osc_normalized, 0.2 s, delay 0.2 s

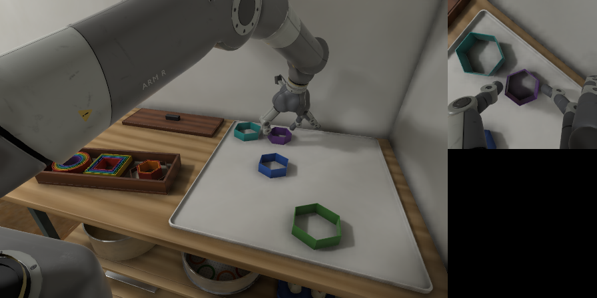R 813 -274 51, 31 16 -94, 52 -85 2, 78, tips 0 -52 176, 30 122 160, 0 49 178, -30 124 158. Base. Camera 15 -272 458, 82 21 -53, 24 -97 -2

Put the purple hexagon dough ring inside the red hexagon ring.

[0.000, 0.001, -0.006, 0.000, 0.000, 0.000, -0.04, 0.000, 0.000, 0.000, 0.000, -0.009, 0.004, 0.000, 0.000, 0.000, 0.000, 0.000, 0.000, 0.000, 0.000, 0.000]
